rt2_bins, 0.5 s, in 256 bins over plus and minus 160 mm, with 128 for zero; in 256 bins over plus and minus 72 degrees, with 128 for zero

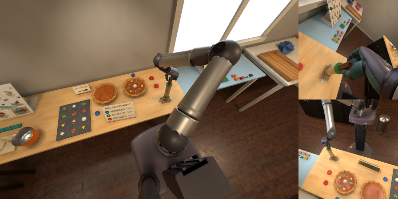R 478 -254 317, 0 1 -100, -17 -98 -1, 23, tips 15 20 124, 15 73 125, 6 43 74, -10 40 66, -22 40 59. Base. Camera 5 126 982, 47 -20 -86, -39 -92 0

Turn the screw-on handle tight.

0 129 128 128 128 128 203 218 128 134 128 128 122 128 128 128 128 128 128 128 128 128 128 128 128 128
